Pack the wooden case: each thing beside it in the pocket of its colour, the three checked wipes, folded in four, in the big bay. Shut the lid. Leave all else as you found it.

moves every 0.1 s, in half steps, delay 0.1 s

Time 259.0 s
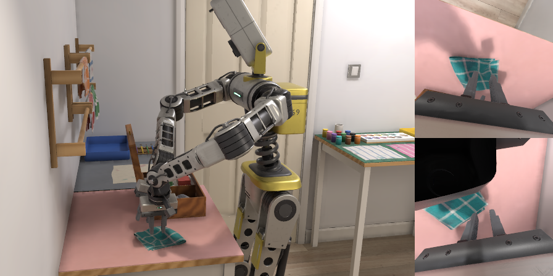C515 R449666600470595490410468471026e466583671 L464667582492596525405500470026e519577534

R535496515502486486503 L530494514490488502503
R539498517502484483500 L536498517489486501500
R542502519502484480500e488496522 L541502521490486499500
R543510521503484481500 L541508521490486499500
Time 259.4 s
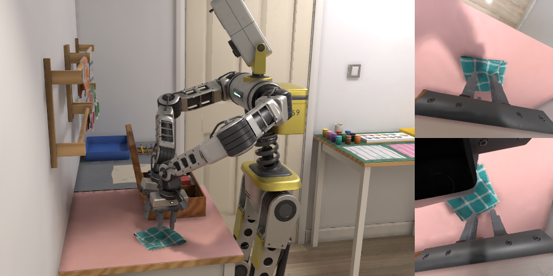C515 R457665604483598488410480461029e463582676 L471666586489598517408496461029e520575533

R539514519503484481500 L536514520490484499500
R535518518504488484500 L531518517490486499500
R526520516504490487500 L525518514491490498500
R520518510502492491500 L520516510494492497500
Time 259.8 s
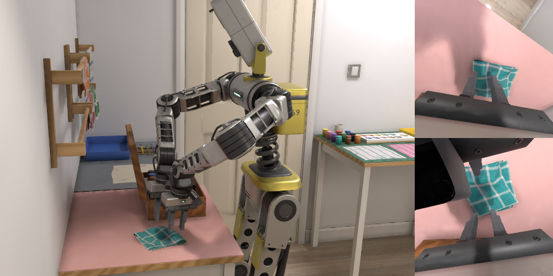C515 R465669608496599490413491451029e463585679 L478669590489599508412494452029e519578534

R512514505500496494500 L513514506
R507512504500498497500 L507512504499498499500
L503508503
R500502500
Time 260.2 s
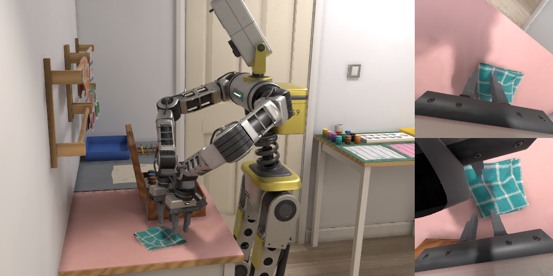C515 R467671609499599490414494449029e463586680 L480672591489599506413494450029e518580535

R500502500501500499500 L500502500
hold
R500500500500500500500
hold
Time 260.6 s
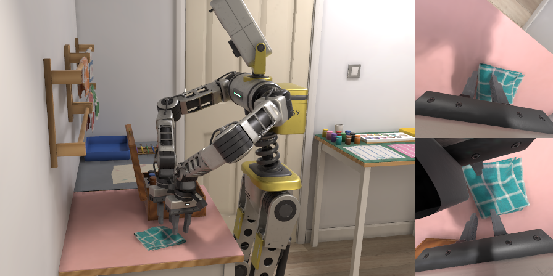C515 R467672609499600490414494449029e463587679 L480672591489599506413494450029e518580535

hold
R500504500 L500502500
R500508500 L501508501500498500500
R503514500 L503512503
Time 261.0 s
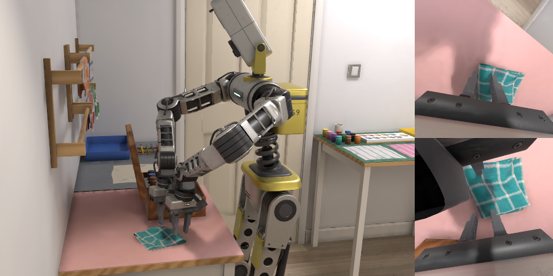C515 R467673609499600490414494449029e463587679 L480673591489599506414494450029e518580535

R503516500 L503514503
R503516500 L501516501501500501500
R500514500 L501514501
R500514500 L500514500
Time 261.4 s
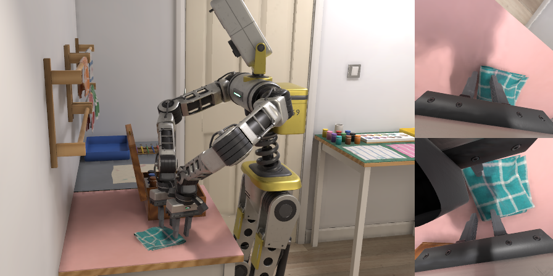C515 R467676609499600490414494449029e464589679 L481676591489599507414494449029e518582536

R501514501 L500514500
R501514501 L500512500
R500512500 L500512500
R499510499 L500510500
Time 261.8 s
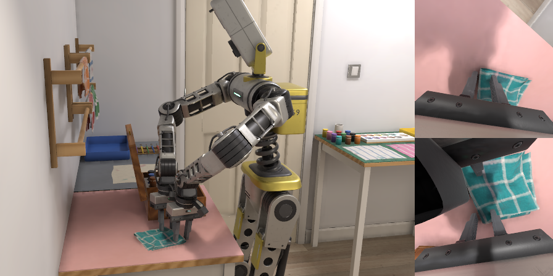C515 R467679609499600490414494449029e465591678 L481679591489599507414494449029e517584536

L500506500
R500504500
L500502500
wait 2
R497502500500500500495 L499502499500500500495
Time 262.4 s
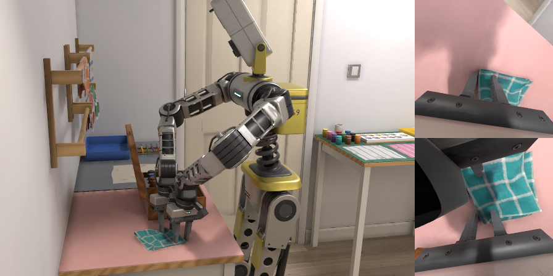C515 R467680609499600490414494449029e465592678 L481680591489599507414494449028e517584537

R494502497500500500489 L494502497500500500489
R493502496 L493502496
R494502497500502500493 L493502496500500500493
R494502497 L493502496
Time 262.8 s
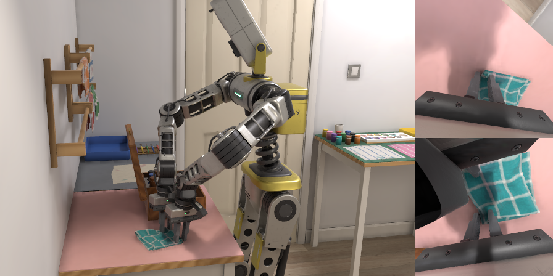C515 R466679608499600490414494449013e466592678 L480679591489599507414493449013e517584537

R493502496500500500494 L496504496500500500494
R493502496500500500494 L494504495500500500494e493492502
R494502497 L494504495500500500495e492492503
R496502499 Le497502503
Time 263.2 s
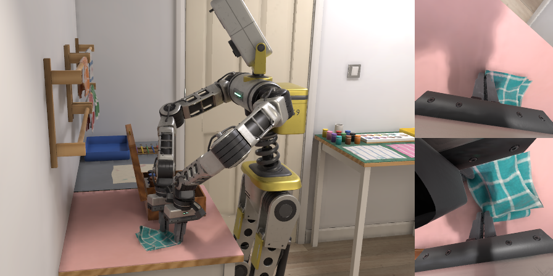C515 R465679608498599490414494450004e466592677 L478679590488599507414493450003e516583537

hold
hold
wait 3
R500498500 L501498499
R500492500 L501492499
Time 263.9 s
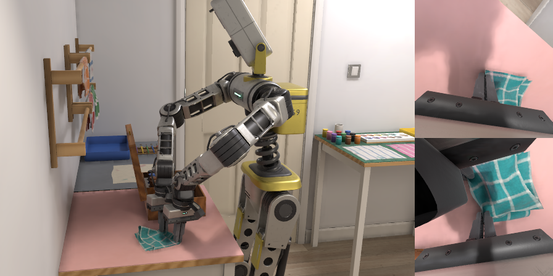C515 R465679607499599490414494450004e466592677 L478679590488599507414493450002e516583537

R501484501499500501495e492482503 L500484500
R501476501 L500476500
R501468501 L501468501499502501500
R501460501499502501500 L501460501
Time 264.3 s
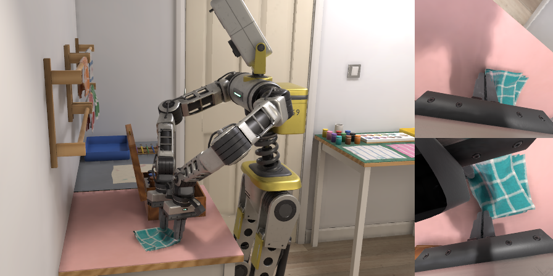C515 R465674608498599489414493450002e464588678 L478674590488599506414493450002e518580535

R502452504 L500452503499502501500
R503448503497504500500 L499448501499504501500
R503446503497504500500 L500446503500504503500
R503442506497504500500 L500442503500504503500
